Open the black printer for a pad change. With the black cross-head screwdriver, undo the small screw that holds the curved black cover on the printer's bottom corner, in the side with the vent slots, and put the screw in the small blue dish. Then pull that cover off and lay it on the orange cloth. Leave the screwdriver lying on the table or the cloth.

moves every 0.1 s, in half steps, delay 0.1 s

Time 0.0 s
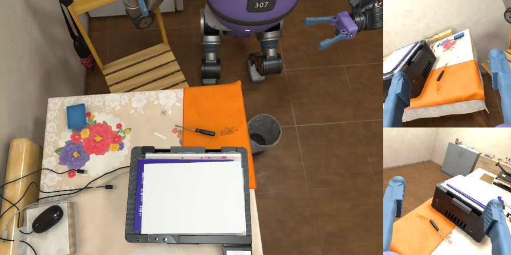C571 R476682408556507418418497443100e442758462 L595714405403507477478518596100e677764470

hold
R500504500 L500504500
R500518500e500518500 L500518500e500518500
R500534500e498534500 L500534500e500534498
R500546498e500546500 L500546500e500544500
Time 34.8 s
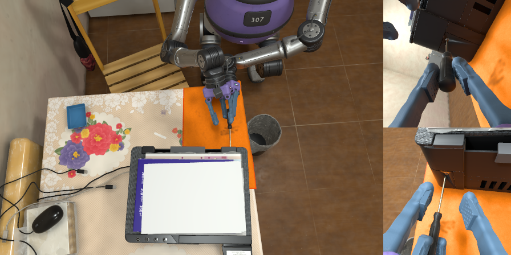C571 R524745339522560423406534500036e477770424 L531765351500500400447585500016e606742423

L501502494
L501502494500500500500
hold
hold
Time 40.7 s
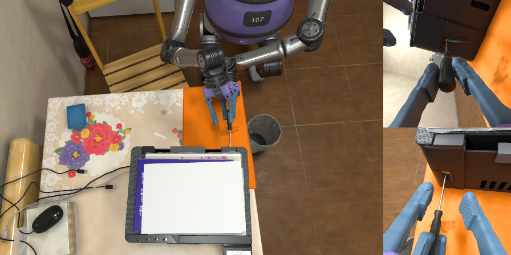C571 R524745339522560423406534500036e477770424 L530765350500500400448586500016e605741424

hold
L500500496500500484500
L500500496501500476500
L500500496501500510500
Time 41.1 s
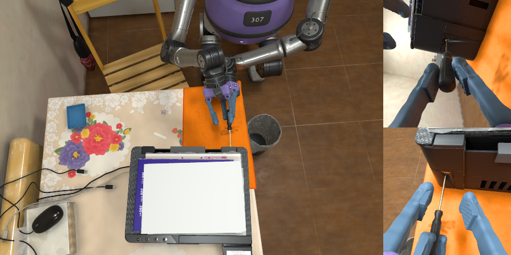C571 R524745339522560423406534500036e477770424 L530765350500500400455589500016e605741424

L500500496499500540500
L500502496499500508500
L500502496500500466500
L500500496501500488500
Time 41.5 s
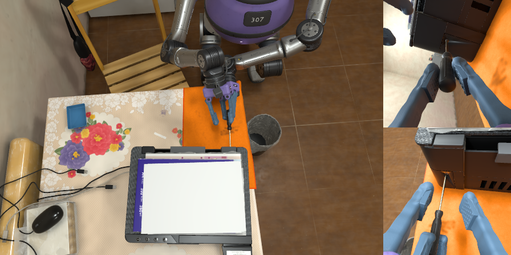C571 R524745339522560423406534500036e477770424 L530766350500500400450587500016e605742424

L500498496501500528500
L500498496500500520500
L502500496500500496500
L503500494501500490500
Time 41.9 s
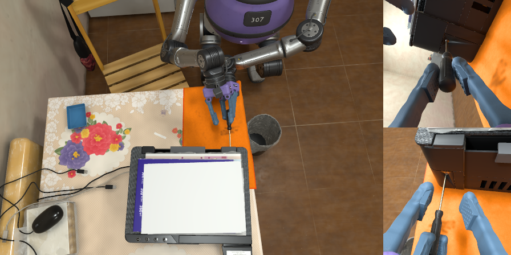C571 R524745339522560423406534500036e477770424 L530765350500500400446584500016e605742424

hold
hold
L500500496500500484500
L500502496501500478500
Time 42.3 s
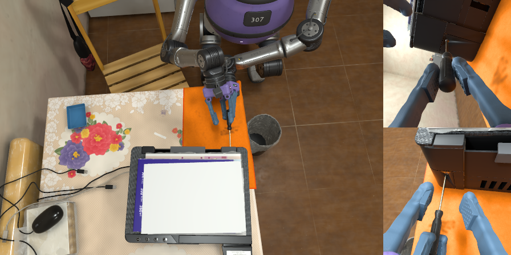C571 R524745339522560423406534500036e477770424 L530765350500500400453588500016e605741424

L500500496501500510500
L500500496499500540500e504512502
L500500496499500508500
L500502496500500466500
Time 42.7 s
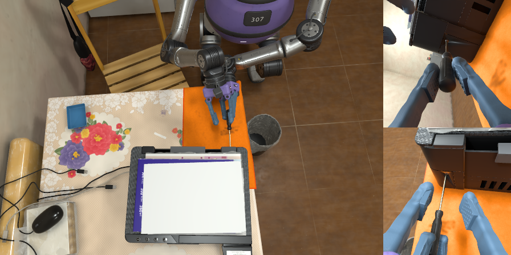C571 R524745339522560423406534500036e477770424 L530765350500500400443582500016e605742424

L500500496501500488500
L500500496501500528500
L500500496500500520500
L500500496500500496500
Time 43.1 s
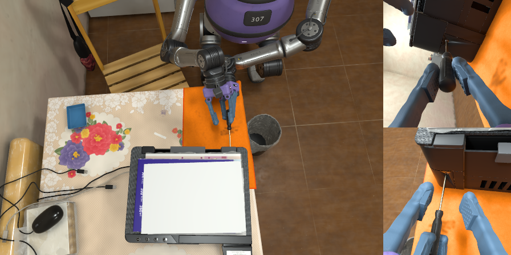C571 R524745339522560423406534500036e477770424 L530765350500500400444583500016e605742424

L501498494501500490500
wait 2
L500500498
L500500500
hold
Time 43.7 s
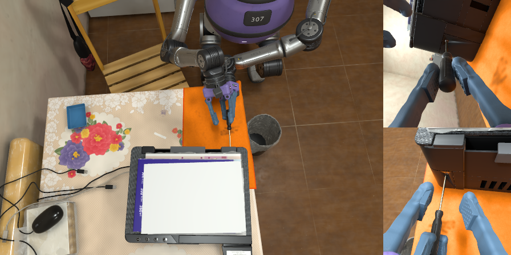C571 R524745339522560423406534500036e477770424 L530765350500500400449586500016e604741424

hold
L500500498
L500500496
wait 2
L500502496500500484500
L500502496499500476500
L500500496501500510500
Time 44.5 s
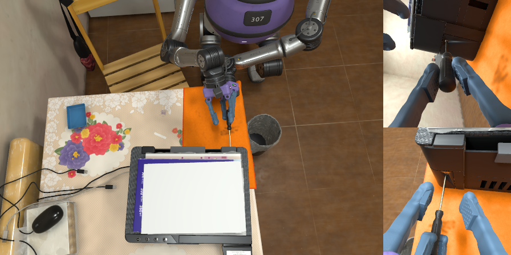C571 R524745339522560423406534500036e477770424 L530766350500500400457590500016e604740424

L500498496501500542500
L500500496499500508500
L500502496500500466500
L500500496501500488500
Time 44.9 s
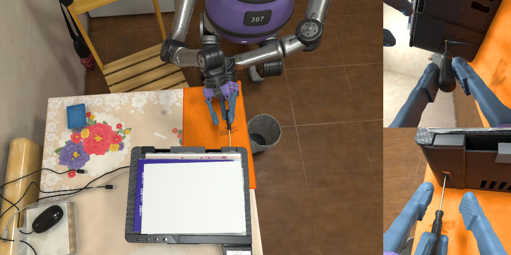C571 R524745339522560423406534500036e477770424 L530766350500500400450587500016e604742424

L500500496501500526500
L502500496500500520500
L503500494500500496500
L501500494499500490500
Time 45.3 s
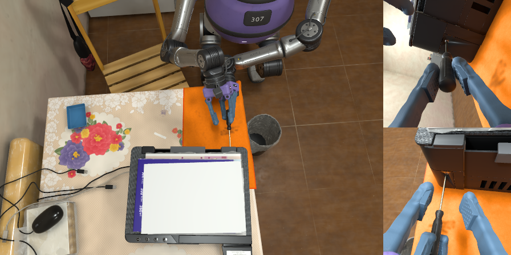C571 R524745339522560423406534500036e477770424 L530765350500500400446584500016e604742424

hold
hold
hold
L502500496500500484500
L500500496501500476500
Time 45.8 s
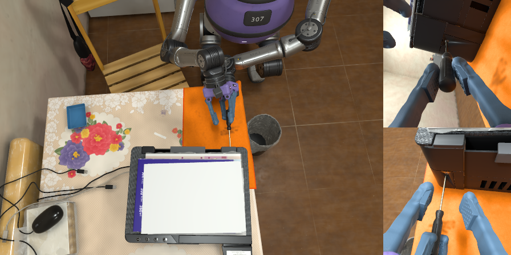C571 R524745339522560423406534500036e477770424 L530765350500500400448586500016e604742424

L500500498501500510500
L500498498499500540500
L502500496499500508500e500496498
L500502498500500466500
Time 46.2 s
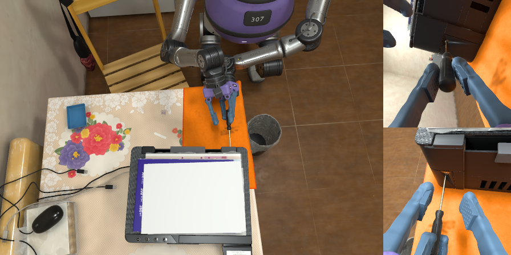C571 R524745339522560423406534500036e477770424 L530765350500500400444583500016e604743424

L500500500501500488500
L500498500501500528500
L500500500500500520500
L500500500499500494500
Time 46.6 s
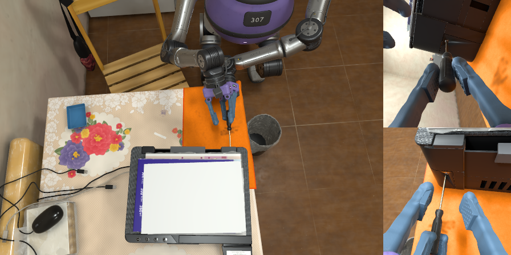C571 R524745339522560423406534500036e477770424 L530765350500500400446584500016e604741424

L500500500499500488500
L500500500500500496500
hold
hold
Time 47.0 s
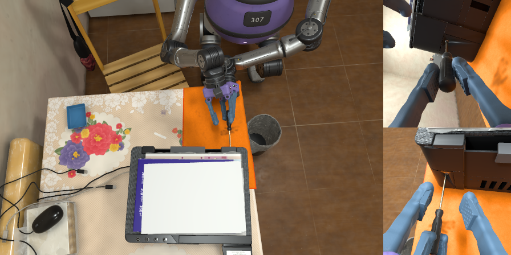C571 R524745339522560423406534500036e477770424 L530765350500500400448586500016e604741424

L502500498
L506502499499500508500
L506502499501500546500
L504500498500500589500
L502500498500500607500
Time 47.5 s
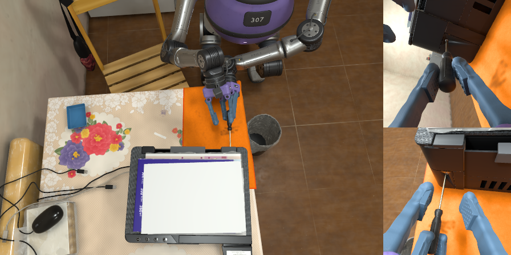C571 R524745339522560423406534500036e477770424 L531766350499500400436577500016e606743424

L502500498499500611500
L502500498499500615500
L502500498499498615500e500544516
L500500498501498613500
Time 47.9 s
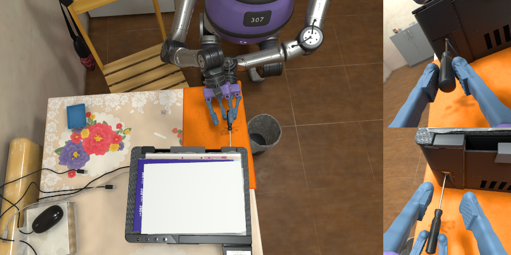C571 R524745339522560423406534500036e477770424 L531766350499500400400506501016e608754426

L500500498501500613500
L502502498499500613500
L502500498499500613500
L500500498501500613500e490534521
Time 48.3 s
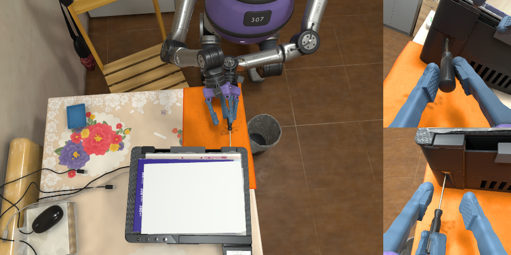C571 R524745339522560423406534500036e477770424 L531766350499500400430429500016e607764430

L500500498501500613500
L500500498499498613500
L498502500499500615500
L498500500499500613500e485528524
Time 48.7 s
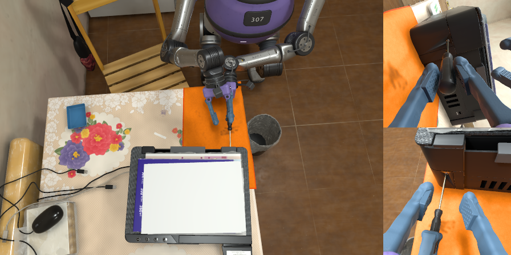C571 R524745339522560423406534500036e477770424 L531766350500500400507400500018e605772436

L500500502500500605500
L500498502498500566500
L498498502499500524500
hold
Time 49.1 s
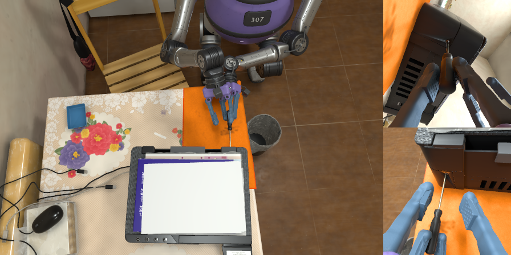C571 R523745339522560423406534500036e477770424 L531766350500500400569428500016e602777440

hold
L500500504499500476500
L497498506499500454500
L499500506501500460500
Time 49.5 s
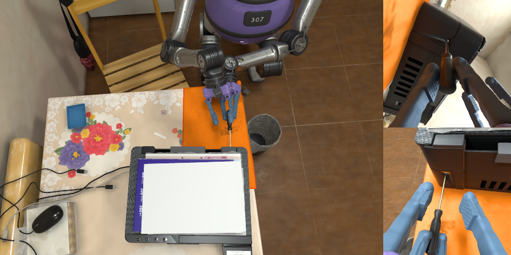C571 R524745339522560423406534500036e477770424 L531766350500500400565424500016e602777440

L501500506502500468500
L502500504500500444500e514484483
L500498502500500415500
L502500500501500401500
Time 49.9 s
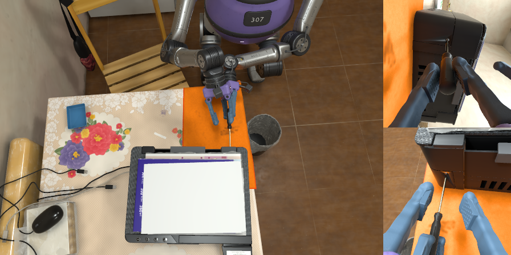C571 R524745339522560423406534500036e477770424 L531766351500500400534406500016e604775438

L500500500501500400500
L500498500499500399500e511462473
L500498500499500399500
L500500498501500400500
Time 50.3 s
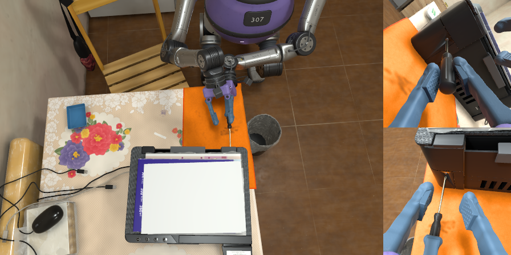C571 R524745339522560423406534500036e477770424 L531765351500499400452413501016e607766431

L498500498501500400500
L498500500501500400500
L500500500500500397500
L498500500500500397500e500450482
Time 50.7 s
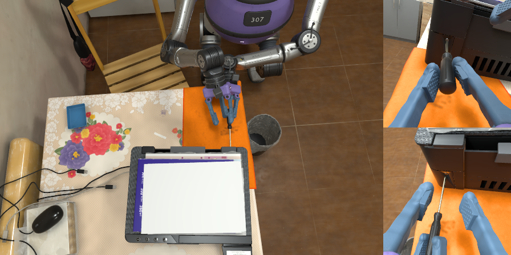C571 R524745339522560423406534500036e477770424 L531765351500500400404471500016e608758427

L498500500501500400500
L498498500501500400500
L500500500501500400500
L500500500501500400500
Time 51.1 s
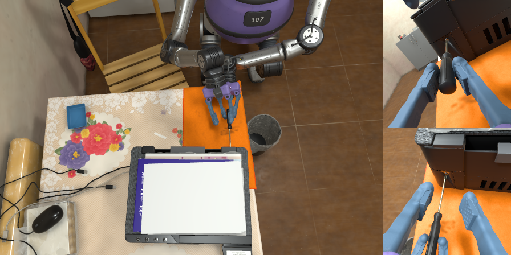C571 R524745339522560423406534500036e477770424 L531765351500499400407538500016e607749425

L500500500501500405500
L498500498501500442500
L499500494
L501500492500500498500
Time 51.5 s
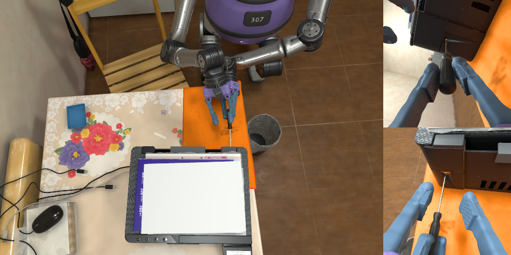C571 R524745339522560423406534500036e477770424 L531765351500500400448585500016e605741424

L501500494
hold
hold
L500502498500500484500
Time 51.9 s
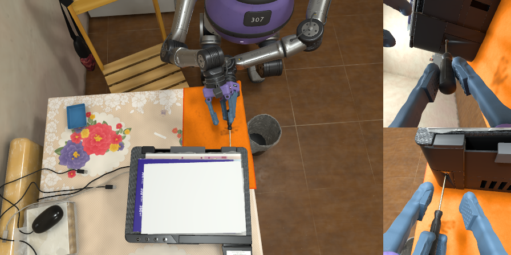C571 R524745339522560423406534500036e477770424 L530765350500500400449586500016e605741424

L500502498501500476500
L500500498501500510500
L500500498501500542500
L500500498499500510500
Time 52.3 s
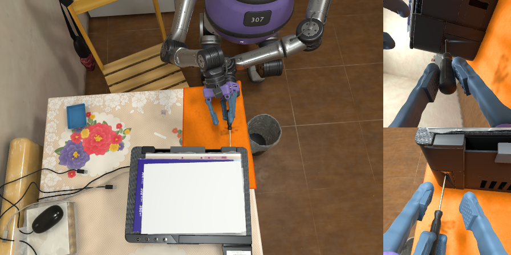C571 R524745339522560423406534500036e477770424 L530766350500500400444583500016e605742424

L500500498500500466500
L500498498499500488500
L500500498501500526500
L502500496500500520500
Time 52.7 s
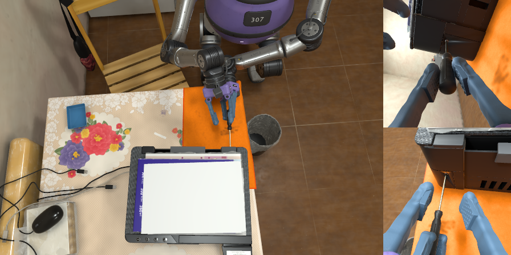C571 R524745339522560423406534500036e477770424 L530765350500500400449586500016e605741424

L500500496501500494500
hold
hold
L500500496498500498500
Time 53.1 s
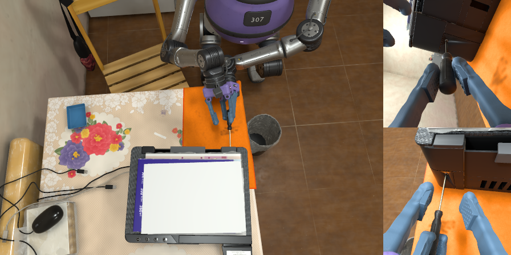C571 R524745339522560423406534500036e477770424 L530766350500500400448585500016e605742424

hold
hold
L502500496500500484500
L502500498501500476500
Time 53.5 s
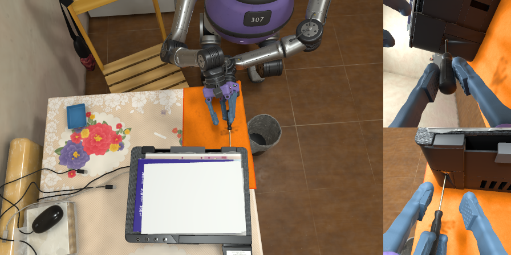C571 R524745339522560423406534500036e477770424 L530766350500500400450586500016e605742424

L500500498501500510500e500496500
L500500498499500540500
L500502498499500508500
L500502498500500466500
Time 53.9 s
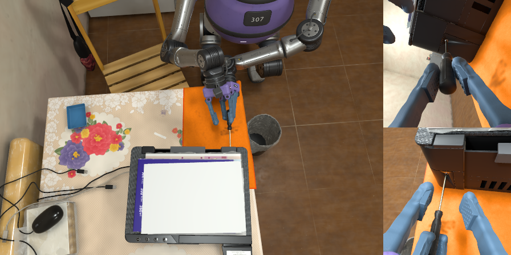C571 R524745339522560423406534500036e477770424 L530766350500500400446584500016e605742424

L500500498502500486500
L500498498501500526500
L500500496500500520500
L500500496499500494500
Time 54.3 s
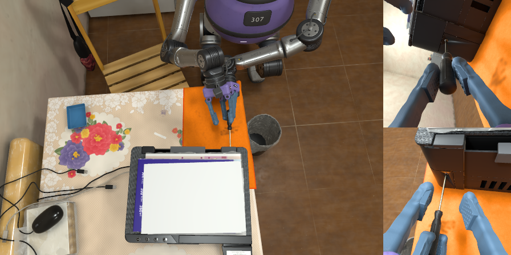C571 R524745339522560423406534500036e477770424 L530766350500500400444583500016e605742424

hold
L500498496500500496500
L500498496500500498500
hold
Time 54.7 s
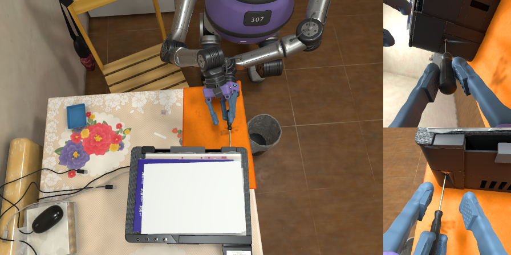C571 R524745339522560423406534500036e477770424 L530766350500500400448585500016e605742424

L500500496
L500500498
L500502500
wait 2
L500500498
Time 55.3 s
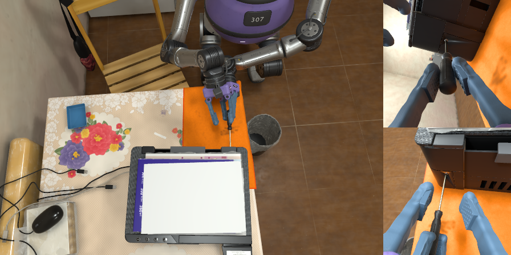C571 R524745339522560423406534500036e477770424 L530766350500500400448586500016e605742424

hold
L500498498
hold
hold
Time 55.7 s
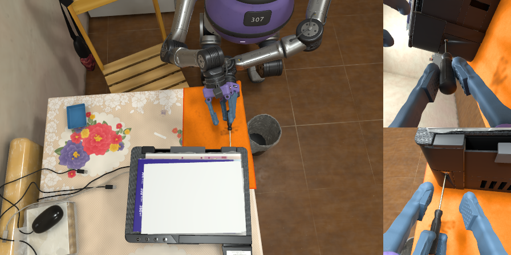C571 R524745339522560423406534500036e477770424 L530766350500500400448586500016e605742424

L500500500
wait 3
L502498500
L502498500500500532500
L502498500499500578500
L500500500498500604500
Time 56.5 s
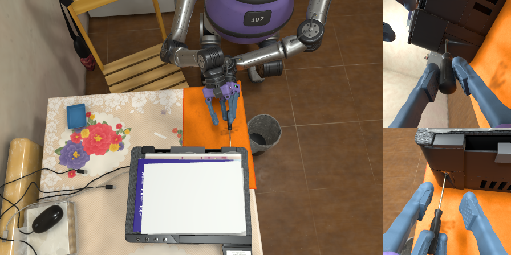C571 R524745339522560423406534500036e477770424 L531766350500500400427568501016e606745424

L500500500499500613500
L500500500499500613500e505544511
L500500500499500613500
L500500500499500613500
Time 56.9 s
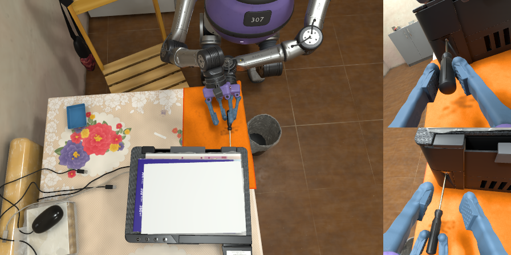C571 R524745339522560423406534500036e477770424 L531766350500500400400502500016e607753426

L502500500499500615500
L500500500499500615500
L500500500501500613500
L500500500501500613500e492534521
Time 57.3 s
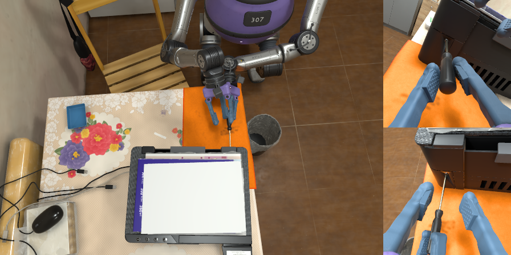C571 R524745339522560423406534500036e477770424 L531765350500499400433426501016e607763430

L500502500501500615500
L500500500499500613500
L500500500499500613500
L500500500499500613500e487528525
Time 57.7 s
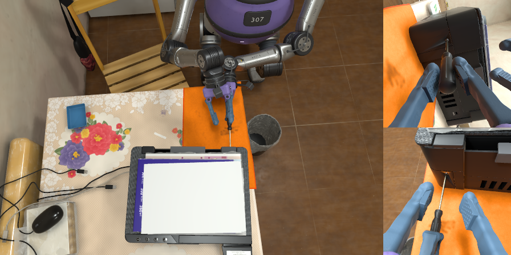C571 R524745339522560423406534500036e477770424 L531766350500500400510401500016e605771435

L500500500501500613500
L500500500501502581500
L500500500500500534500
L500500500499500510500
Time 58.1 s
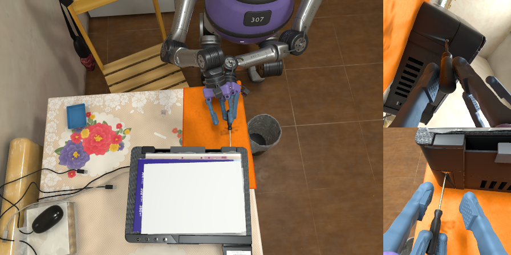C571 R524745339522560423406534500036e477770424 L531766350500500400569428500016e602777440

hold
hold
L500500502501500476500
L500500504501500454500
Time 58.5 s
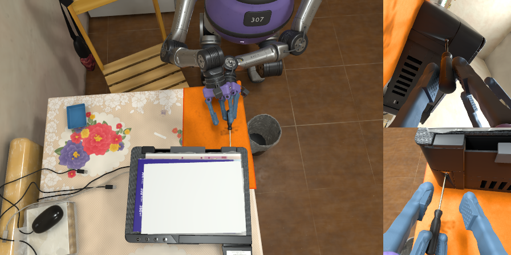C571 R524745339522560423406534500036e477770424 L531766350500500400569427500016e602777441

L499500506501500460500
L501500506500500468500
L502500504500500446500
L502500500500500415500e517474476
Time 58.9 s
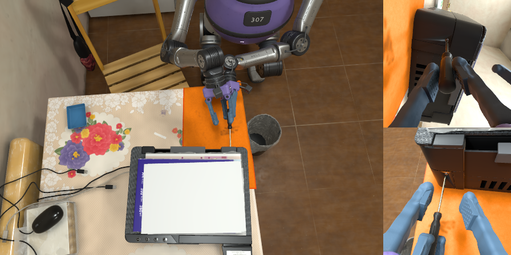C571 R524745339522560423406534500036e477770424 L531766351500500400542409500016e603776439

L500500500499500401500
L500500500501500400500
L500498500501500400500
L500498500502500398500e511460475
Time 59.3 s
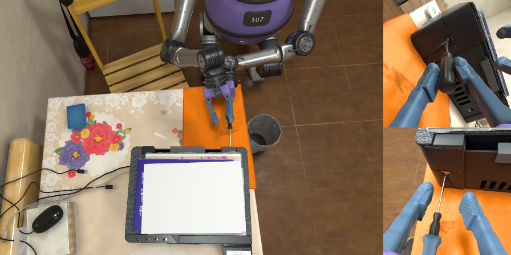C571 R524745339522560423406534500036e477770424 L531766351500500400470405500016e606770434

L500498500500500397500
L498498500499500399500
L498500500501500400500
L498500500501500400500
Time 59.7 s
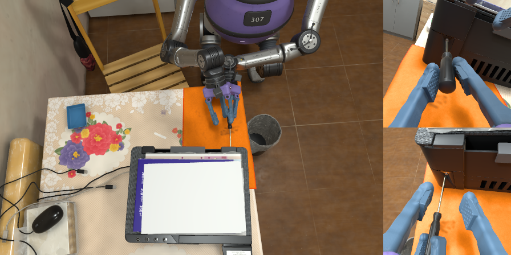C571 R524745339522560423406534500036e477770424 L531765351500500400408462500016e608760428

L498500500501500400500e498452482
L498500500499500399500
L500500500499500399500
L500500500502500398500
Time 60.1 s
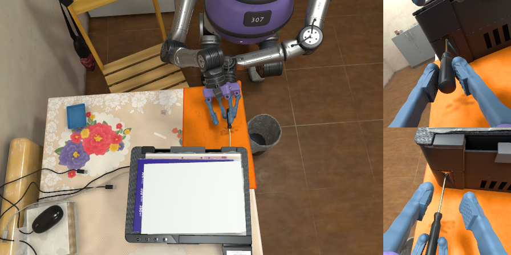C571 R524745339522560423406534500036e477770424 L531765351500499400404528500016e607752425

L500500500502500398500
L498500500501500405500
L498500496501500442500
L499500494
